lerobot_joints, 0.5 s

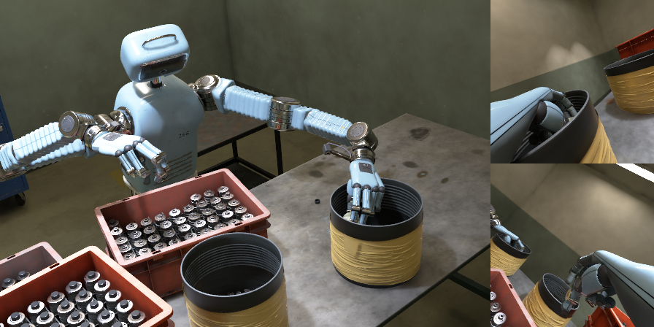R joints 1 95 43 123 -101 47 -148, 548 -280 1103, 40 12 -91, 88 24 42, 38, tips 16 62 127, 26 117 128, 6 117 127, -9 63 72, -21 61 63. L joints 95 35 -55 16 -49 53 131, 835 95 930, 4 -40 -92, -79 54 -28, 54, tips 16 -54 128, 26 -124 127, 7 -125 127, -9 -63 71, -20 -61 63. Torso joints 241. Camera 1718 -819 1793, -72 50 -47, 61 79 -10
{"right_j1.pos": 1.5, "right_j2.pos": 94.7, "right_j3.pos": 43.2, "right_j4.pos": 122.9, "right_j5.pos": -100.9, "right_j6.pos": 47.0, "right_j7.pos": -147.8, "right_grip.pos": 36, "right_thumb_x.pos": 16.1, "right_thumb_y.pos": 61.6, "right_thumb_z.pos": 127.1, "right_index_x.pos": 26.0, "right_index_y.pos": 116.6, "right_index_z.pos": 127.7, "right_middle_x.pos": 6.4, "right_middle_y.pos": 116.5, "right_middle_z.pos": 127.4, "right_ring_x.pos": -9.2, "right_ring_y.pos": 62.9, "right_ring_z.pos": 71.7, "right_little_x.pos": -20.5, "right_little_y.pos": 60.9, "right_little_z.pos": 63.0, "left_j1.pos": 95.4, "left_j2.pos": 34.7, "left_j3.pos": -54.9, "left_j4.pos": 15.9, "left_j5.pos": -49.2, "left_j6.pos": 52.6, "left_j7.pos": 131.4, "left_grip.pos": 50, "left_thumb_x.pos": 15.8, "left_thumb_y.pos": -53.5, "left_thumb_z.pos": 127.7, "left_index_x.pos": 25.8, "left_index_y.pos": -124.4, "left_index_z.pos": 127.2, "left_middle_x.pos": 6.7, "left_middle_y.pos": -124.6, "left_middle_z.pos": 127.1, "left_ring_x.pos": -9.2, "left_ring_y.pos": -63.2, "left_ring_z.pos": 71.0, "left_little_x.pos": -20.5, "left_little_y.pos": -60.6, "left_little_z.pos": 62.6, "t1.pos": 241.0}

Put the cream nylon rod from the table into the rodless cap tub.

{"right_j1.pos": 1.5, "right_j2.pos": 94.8, "right_j3.pos": 43.2, "right_j4.pos": 122.9, "right_j5.pos": -101.0, "right_j6.pos": 47.0, "right_j7.pos": -147.7, "right_grip.pos": 36, "right_thumb_x.pos": 16.1, "right_thumb_y.pos": 61.1, "right_thumb_z.pos": 127.0, "right_index_x.pos": 26.0, "right_index_y.pos": 116.7, "right_index_z.pos": 127.7, "right_middle_x.pos": 6.4, "right_middle_y.pos": 116.5, "right_middle_z.pos": 127.4, "right_ring_x.pos": -9.4, "right_ring_y.pos": 62.6, "right_ring_z.pos": 71.2, "right_little_x.pos": -19.8, "right_little_y.pos": 61.0, "right_little_z.pos": 62.9, "left_j1.pos": 96.6, "left_j2.pos": 42.0, "left_j3.pos": -57.3, "left_j4.pos": 29.3, "left_j5.pos": -51.2, "left_j6.pos": 49.4, "left_j7.pos": 142.0, "left_grip.pos": 51, "left_thumb_x.pos": 15.7, "left_thumb_y.pos": -53.8, "left_thumb_z.pos": 127.8, "left_index_x.pos": 25.9, "left_index_y.pos": -124.8, "left_index_z.pos": 127.0, "left_middle_x.pos": 6.7, "left_middle_y.pos": -125.0, "left_middle_z.pos": 126.8, "left_ring_x.pos": -9.2, "left_ring_y.pos": -63.0, "left_ring_z.pos": 71.8, "left_little_x.pos": -19.8, "left_little_y.pos": -61.0, "left_little_z.pos": 63.0, "t1.pos": 241.0}
